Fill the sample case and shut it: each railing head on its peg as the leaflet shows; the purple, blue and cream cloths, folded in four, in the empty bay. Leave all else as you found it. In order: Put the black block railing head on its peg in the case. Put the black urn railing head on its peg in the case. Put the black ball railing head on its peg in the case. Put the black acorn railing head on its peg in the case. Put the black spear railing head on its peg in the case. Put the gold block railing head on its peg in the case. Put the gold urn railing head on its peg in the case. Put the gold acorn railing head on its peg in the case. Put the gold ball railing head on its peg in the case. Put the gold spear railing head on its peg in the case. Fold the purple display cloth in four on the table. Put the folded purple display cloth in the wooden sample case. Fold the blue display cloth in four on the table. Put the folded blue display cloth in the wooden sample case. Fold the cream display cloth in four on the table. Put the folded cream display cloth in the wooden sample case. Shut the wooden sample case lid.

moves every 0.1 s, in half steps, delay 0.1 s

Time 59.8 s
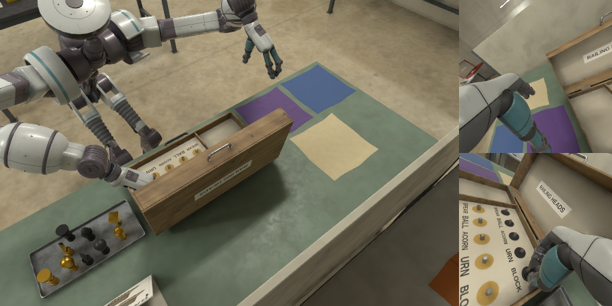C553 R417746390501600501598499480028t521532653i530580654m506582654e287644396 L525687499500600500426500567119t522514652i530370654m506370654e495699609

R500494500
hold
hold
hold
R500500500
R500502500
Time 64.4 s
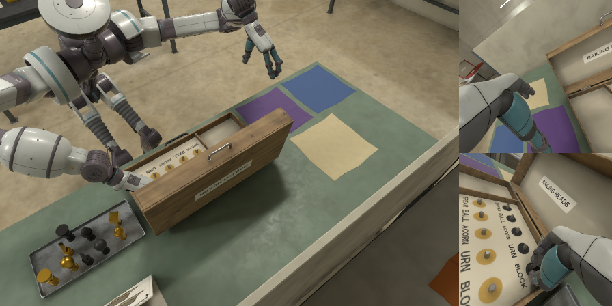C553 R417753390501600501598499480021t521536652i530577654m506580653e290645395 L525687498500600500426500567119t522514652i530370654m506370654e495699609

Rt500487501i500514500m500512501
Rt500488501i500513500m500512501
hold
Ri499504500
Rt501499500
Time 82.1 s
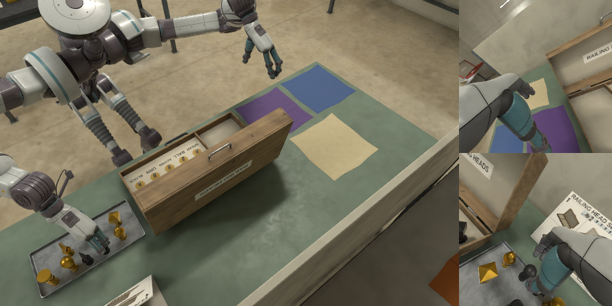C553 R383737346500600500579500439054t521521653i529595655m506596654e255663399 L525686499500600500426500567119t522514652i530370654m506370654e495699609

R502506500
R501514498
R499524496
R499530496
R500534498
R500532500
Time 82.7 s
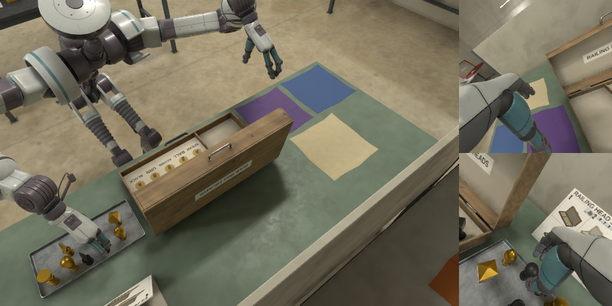C553 R383742345500600500579500439054t521521653i529595655m506596654e256664399 L525687498500600500426500567119t522514652i530370654m506370654e495699609

R500526500
R502516500
hold
R500502500
hold
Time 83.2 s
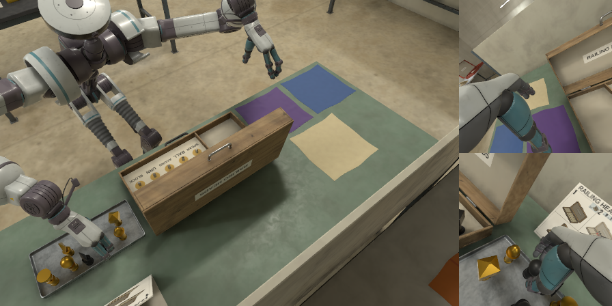C553 R383748345500600500579500439054t521521653i529595655m506596654e257665398 L525687498500600500426500567119t522514652i530370654m506370654e495699609

hold
Rt500504500i501496500m500496500
Rt500506500i501494500m500495500
Rm500495500
Rt500505500i500494500m500495500
Rt500505500i500494500m500495500
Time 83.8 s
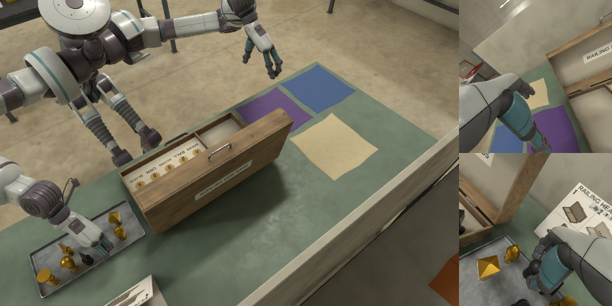C553 R383748345500600500579500439044t521526654i530589655m506591654e257665398 L525687498500600500426500567119t522514652i530370654m506370654e495699609

Rt500505500i500494500m500495500
Rt500505500i500494500m500495500
Rt500500499i500494500m500495500
Ri500499500m500495500
Rt500505499i500497499m500499500
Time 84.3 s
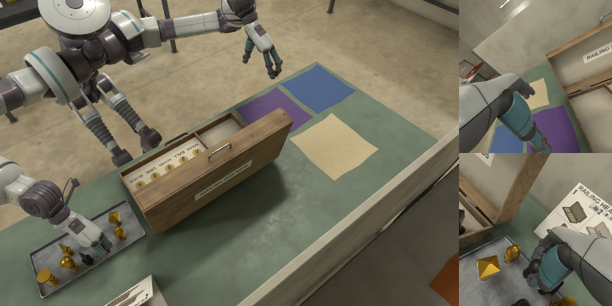C553 R383748345500600500579500439034t521528653i530582655m506583655e257665398 L525687499500600500426500567119t522514652i530370654m506370654e495699609

Rt501512498i499495498m500500499
Rt501518497i499492498m500499499
Ri499490497m500497498
Rm500496499
hold
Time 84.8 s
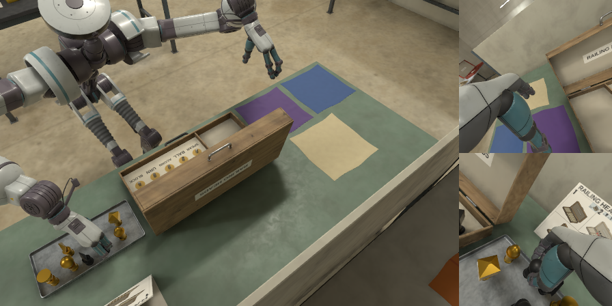C553 R383748345500600500579500439031t521531653i530582655m505584654e257665398 L525687498500600500426500567119t522514652i530370654m506370654e495699609

hold
R498486500t502515497
R498468500e491500504
R500446500e489494507
R502428500e492486508
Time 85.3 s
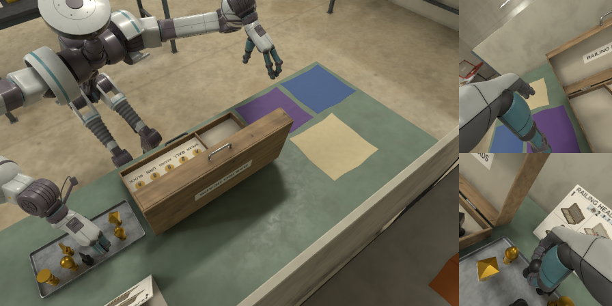C553 R383744345500600500579500439031t521531653i530582655m505584654e256665398 L525687498500600500426500568119t522514652i530370654m506370654e495699609

R502412501
R503406503
R514408515500496500500
R530418530500492500500
R550450548500488502500
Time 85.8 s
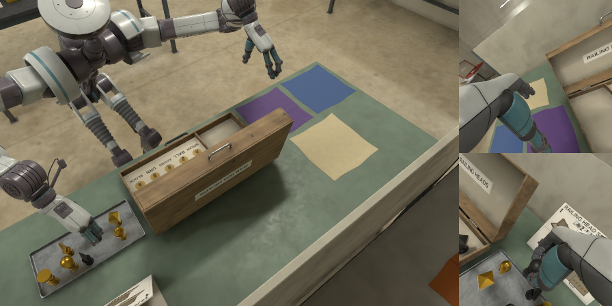C553 R385721347501600500580500440031t521531653i530582655m505584654e255660400 L525686498500600500426500567119t522514652i530370654m506370654e495699609

R565478561500486502500
R571498568500484500500
R572502570500484500500
R570502570500484500500
R570500570500484498500
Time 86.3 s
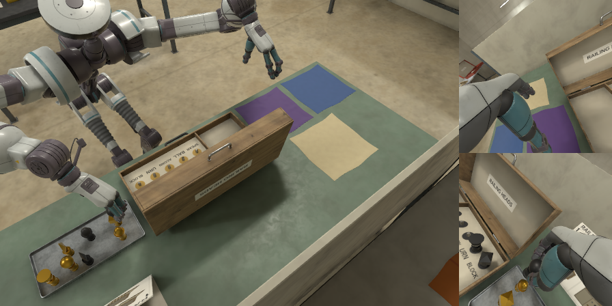C553 R402717364499600500588501452031t521531653i530582655m505584654e267649400 L525687498500600500426500567119t522514652i530370654m506370654e495699609

R570500570500484498500
R570500570502484500500
R579500582500478500500
R584500577499478502500
R578502570500480502500m501496498
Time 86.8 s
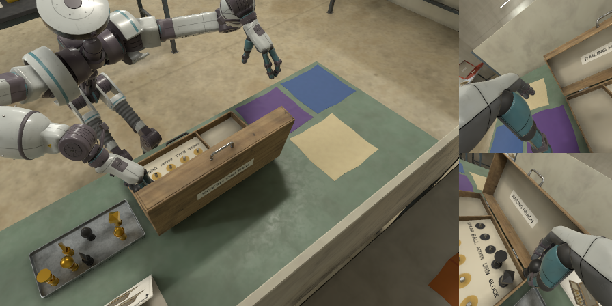C553 R421718383501600500594499465031t521531653i530581654m505583655e282640399 L525686498500600500426500567119t522514652i530370654m506370654e495699609

R569500566500482502500
R564500565500484500500
R567500569500484498500
R570500570500484498500e567500497
R572500570502484500500e566524485
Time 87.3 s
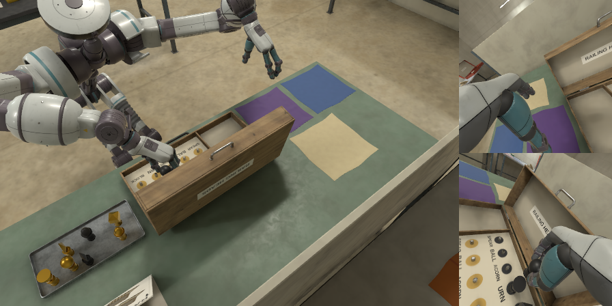C553 R440719401500600499598500480031t521531653i530581654m505582654e302634400 L525686498500600500426500568119t522514652i530370654m506370654e495699609

R571502568502484500500e567540478
R566510565500484498500e567544480
R554534555500486498500t503515497e558554476
R540556540501490498500e548554479
R521566522e530560477
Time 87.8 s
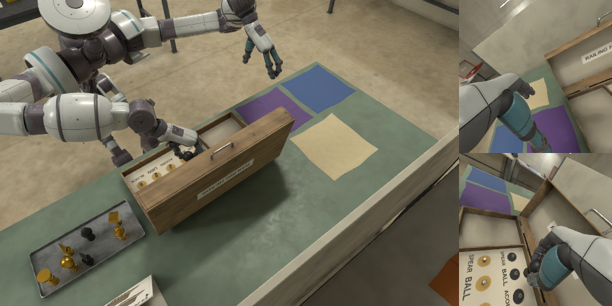C553 R457724418499600499600501494031t522531654i530581654m505582654e321644396 L526686499500600500426500567119t522514652i530370654m506370654e495699609

R506564507e513556478
R498548499e503536485
R498532500
R499514502
hold
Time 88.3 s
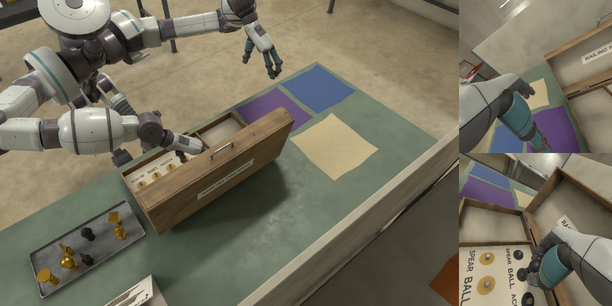C553 R459738420500600500600500495031t522531654i530581654m505582654e325655391 L525686498500600500426500568119t522514652i530370654m506370654e495699609

hold
hold
R502500501501498504500
R507502503501498506500
R507506503499500506500
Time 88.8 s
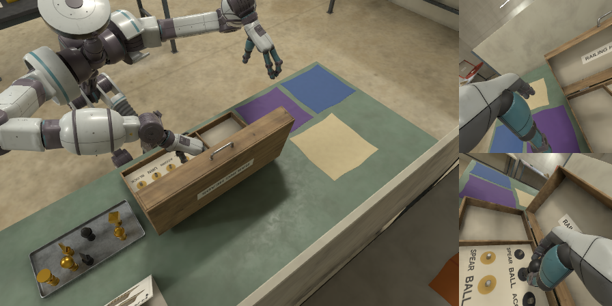C553 R459738420499600501600501496031t522531654i530581654m505582654e326655391 L525686498500600500426500567119t522514652i530370654m506370654e495699609

R504510501
R502512501500500502500e507514496
R500514502e502524491
R500514500e500528490
R500512500e502528491
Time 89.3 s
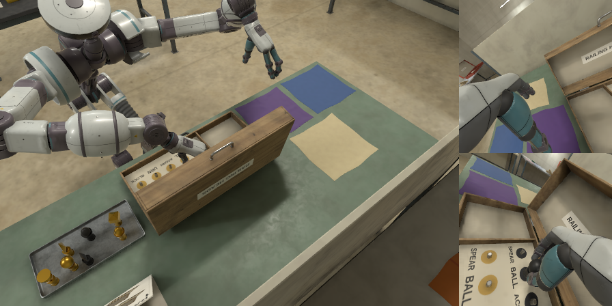C553 R460742421496600501600504496031t522531654i530581654m505582654e329658391 L525687498500600500426500567119t522514652i530370654m506370654e495699609

R500512500
R500506500
hold
hold
hold
R500500500t502508499i500495499m500498500
